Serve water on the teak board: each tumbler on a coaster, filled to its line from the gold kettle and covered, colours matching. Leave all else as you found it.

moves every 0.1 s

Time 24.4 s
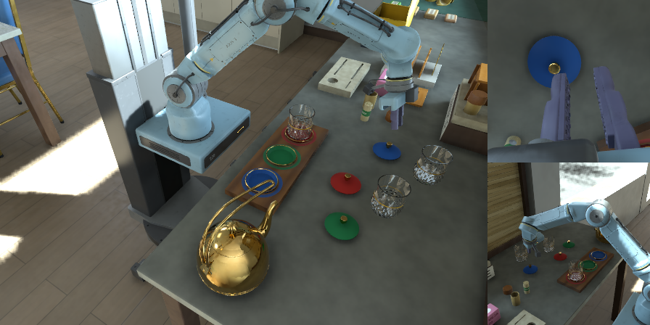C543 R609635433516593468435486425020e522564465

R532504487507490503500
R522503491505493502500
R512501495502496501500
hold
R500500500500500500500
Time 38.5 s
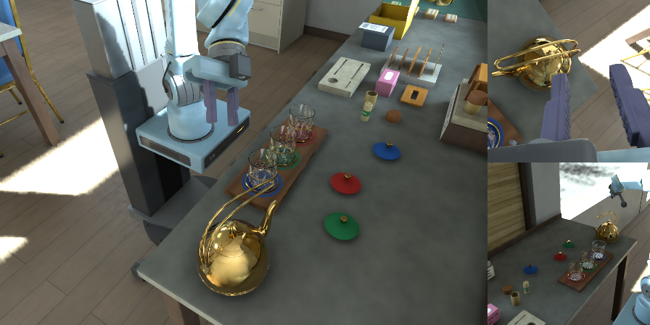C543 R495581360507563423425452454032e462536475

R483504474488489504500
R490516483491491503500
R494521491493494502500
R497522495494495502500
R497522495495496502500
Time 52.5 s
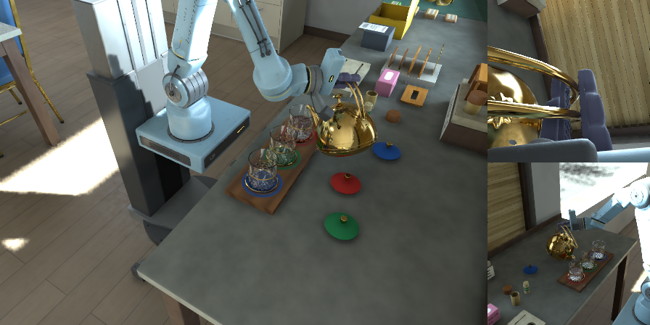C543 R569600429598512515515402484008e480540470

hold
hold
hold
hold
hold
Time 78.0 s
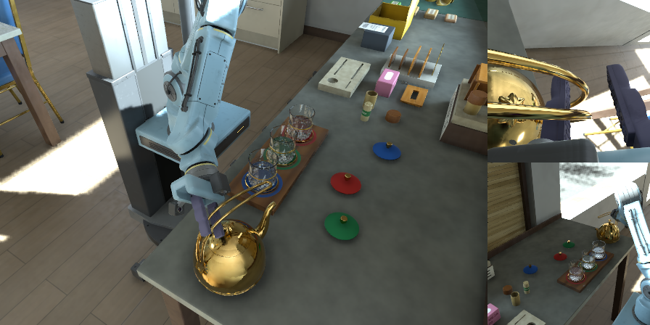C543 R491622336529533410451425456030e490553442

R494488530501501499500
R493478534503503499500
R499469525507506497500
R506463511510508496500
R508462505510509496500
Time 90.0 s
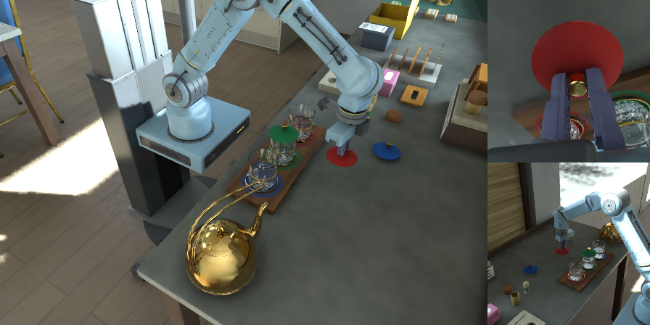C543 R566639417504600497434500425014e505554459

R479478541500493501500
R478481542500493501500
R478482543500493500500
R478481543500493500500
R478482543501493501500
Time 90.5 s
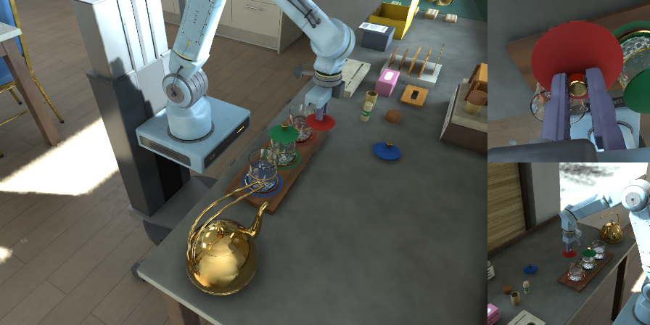C543 R554629440504600497444500417014e488542473

R479486541501493501500
R480494538500493500500
R484503531500494500500
R491510518500495500500
R498511506
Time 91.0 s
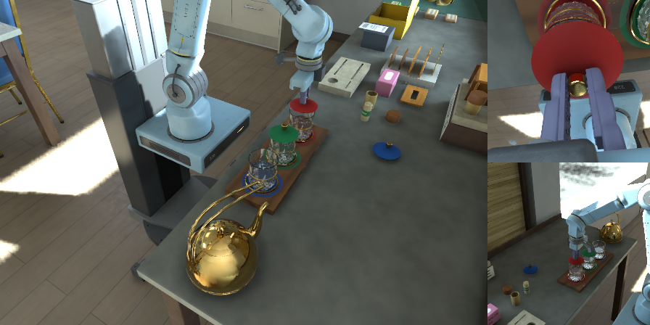C543 R545629455504600498454500411014e476537481

hold
hold
R500500500
hold
R500502500
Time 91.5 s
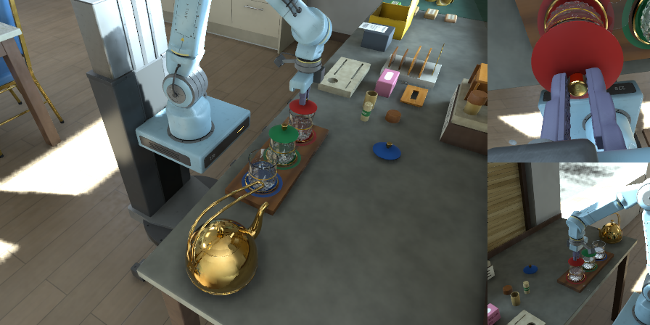C543 R545630456504600498454500411014e477537481

R499507500
R499510500
R500509500
R500505500500500500512
R500502500
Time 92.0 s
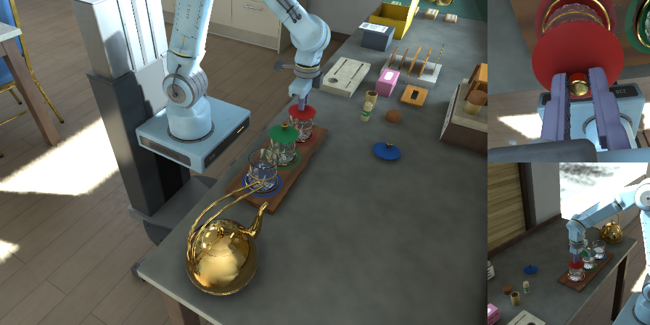C543 R545633456504600498454500411021e479538480

hold
hold
R501495500500500500504
R502487501
R512488500500499500500
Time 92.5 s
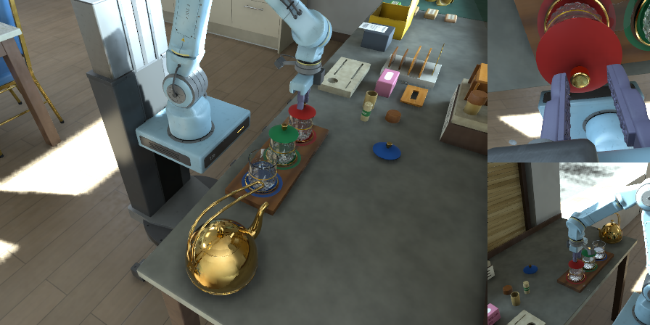C543 R546630456504600498454500411030e478538481

R530500495
R545512489500498500500
R550517488500498500500
R550518488500498500500
R552519488
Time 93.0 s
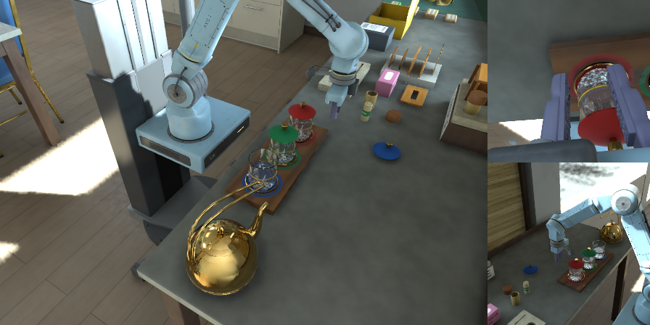C543 R571637451503600498457499410030e498546474

R551519488500499499500
R552519488500498499500
R550518487
R548517488500498499500
R540515490
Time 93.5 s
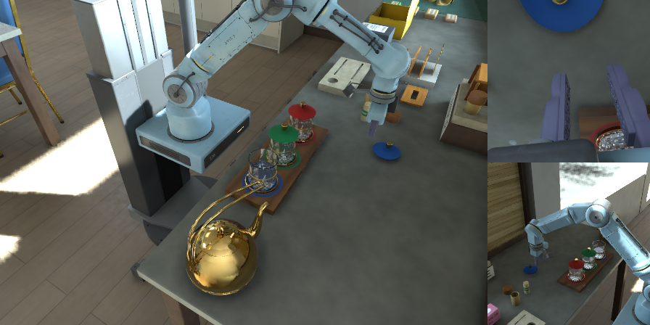C543 R598647445504600498460500408030e521563467

R529511493500499500500
R516505496
R507502498
hold
hold
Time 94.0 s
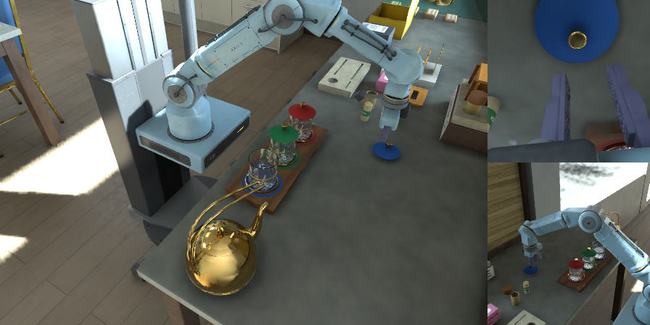C543 R604649443504600498460500408030e528570465

hold
R505505498
R510510495499500499500
R511515493
R509515494
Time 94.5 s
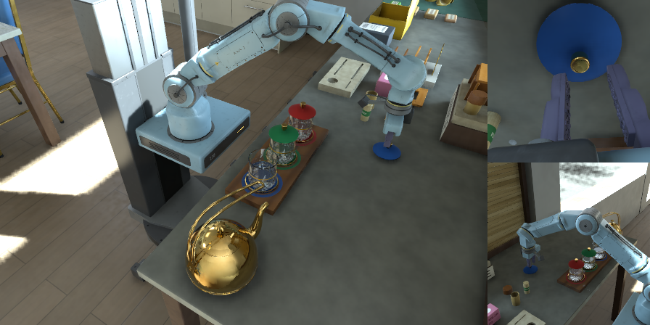C543 R608653441504600497460499408030e531574465

R506515496
R502510498500500499500
R500505499
hold
hold
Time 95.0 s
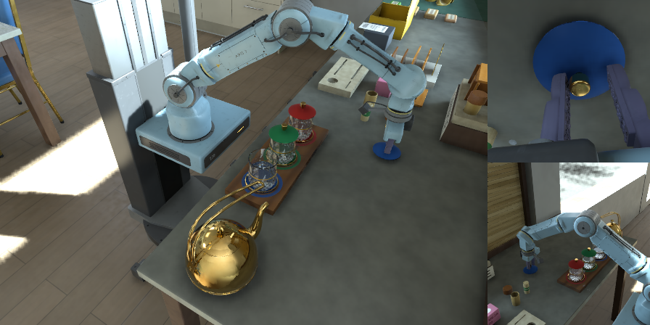C543 R609657440505600497460500408030e533577463

R500500500500500500470
hold
hold
hold
hold
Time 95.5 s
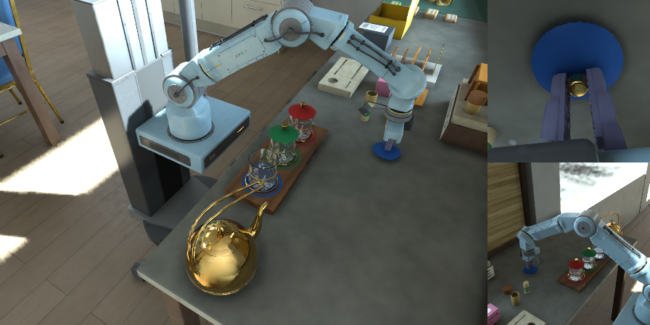C543 R609657440505600497461500408014e533577463

hold
R500495500
R499486500
R494474498500501500500
R485463494
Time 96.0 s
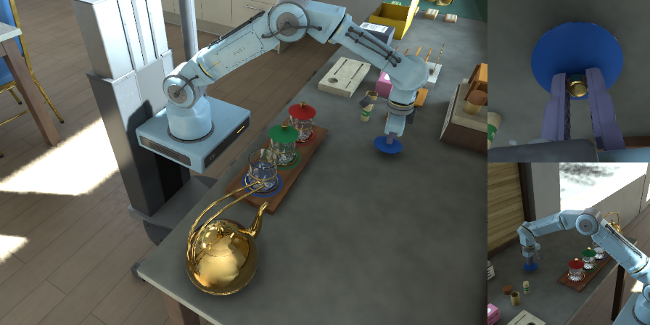C543 R607649440505600497460500408014e531574464

R473462490500502500500
R461470486500503500500
R454479483
R450484481500502501500
R448487481500503501500
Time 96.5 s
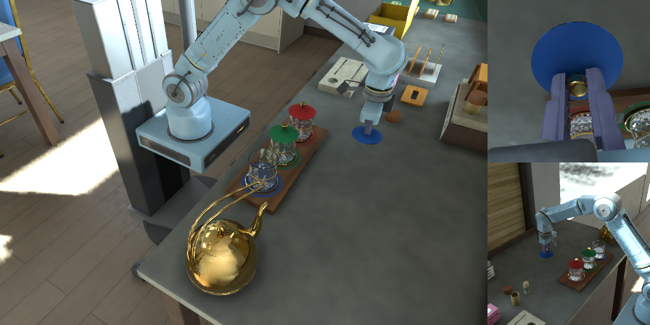C543 R584636431505600497456500410014e513557463

R449488482500502500500
R449487481500502500500
R449487481500502501500
R450488481500502501500
R449488481500503500500
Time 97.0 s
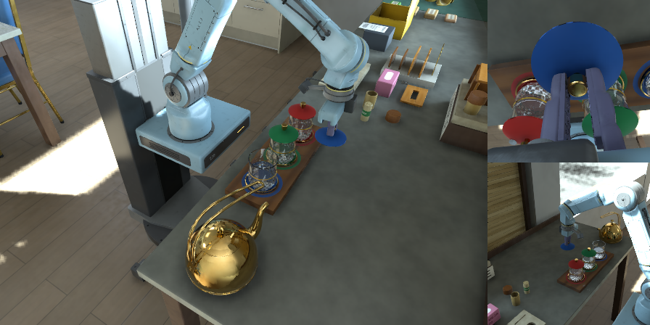C543 R556629420505600497452500412014e494546464

R448487481
R449487481500502500500
R449488481500502501500
R448488481500503501500
R452495482500503500500
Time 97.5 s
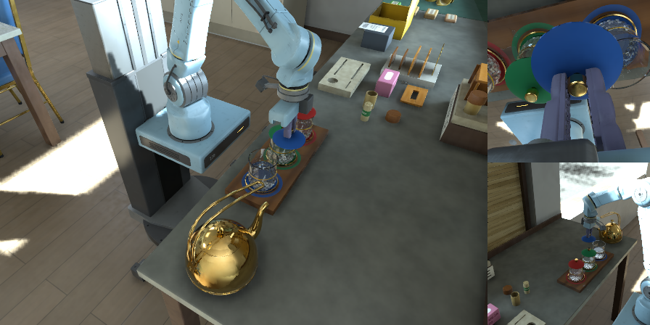C543 R527622409505600497448500415014e477540467

R455506483500502500500
R466515488500502500500
R482518493
R494514497500501501500
R498507499
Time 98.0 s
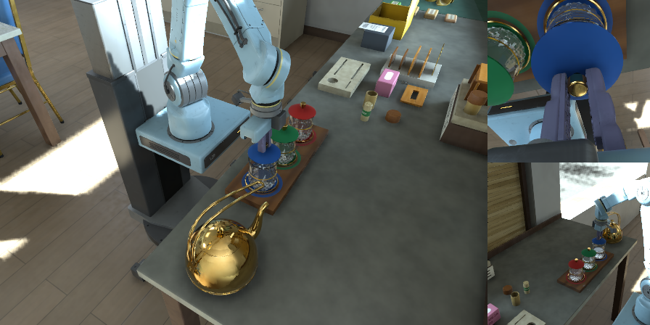C543 R515629404504600497445500416014e473539466

R499501500500500500500
hold
hold
R501505500
R501509500
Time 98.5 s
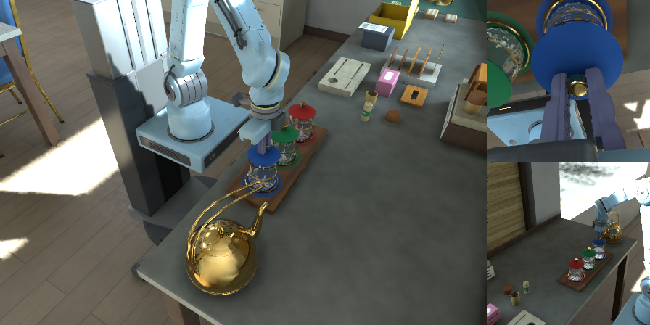C543 R515631404505600497445500416014e474539466

R500509500
R500507500500500500512
R500504500
hold
hold
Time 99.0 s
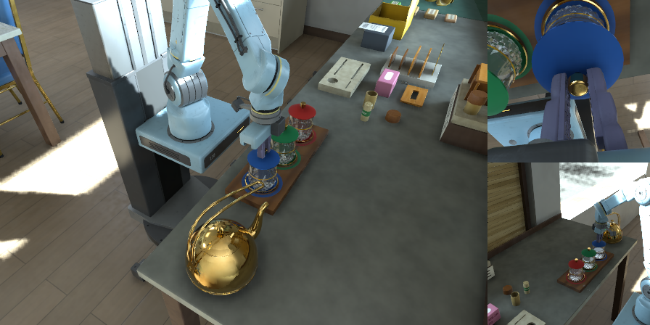C543 R515633404505600497446500416019e475540464

R500500500
hold
R500499500
R501493501
R501484502
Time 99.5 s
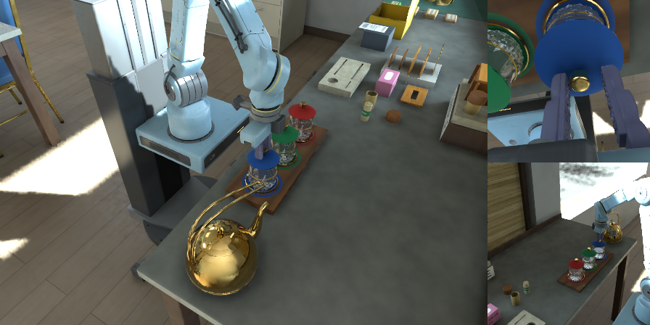C543 R515631405504600497445500416026e474540465

R500470503
R498461504500500500540
R492461511500500500540
R486467518500500500540
R486478518500500500536
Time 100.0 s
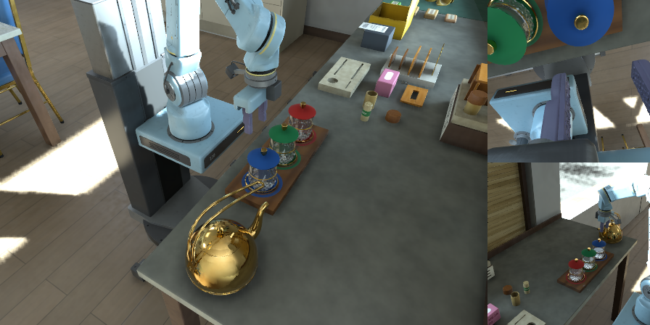C543 R511613410505600496445500416056e466536475

R491488513
R496495506
hold
hold
hold
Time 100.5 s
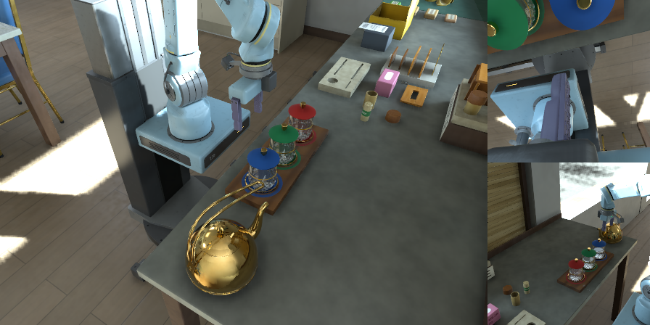C543 R509611413505600497445500416072e463536479

hold
hold
hold
hold
hold
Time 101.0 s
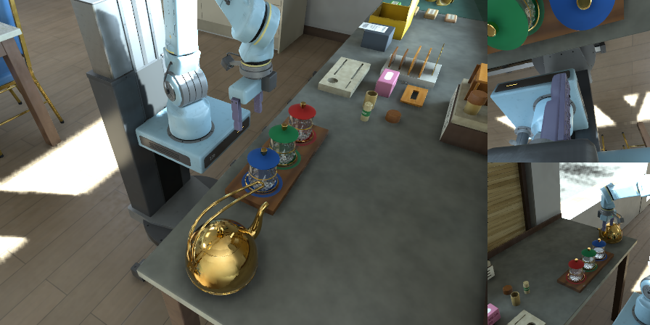C543 R509611413505600497445500416072e463536479

hold
hold
hold
hold
hold
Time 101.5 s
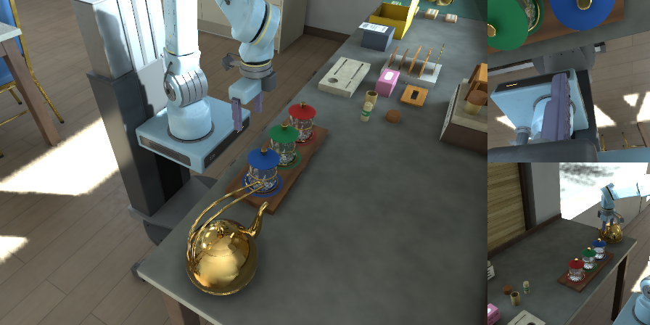C543 R509611413505600497445500416072e463536479

hold
hold
hold
hold
hold
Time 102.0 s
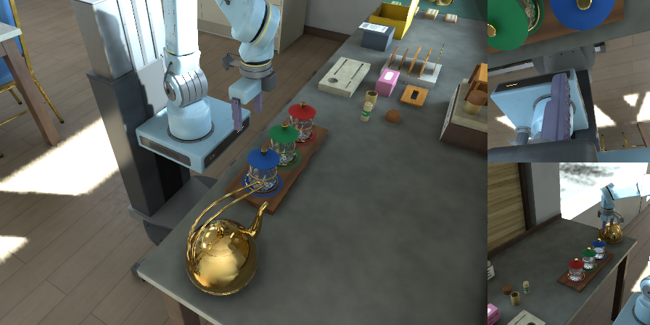C543 R509611413505600497445500416072e463536479

done
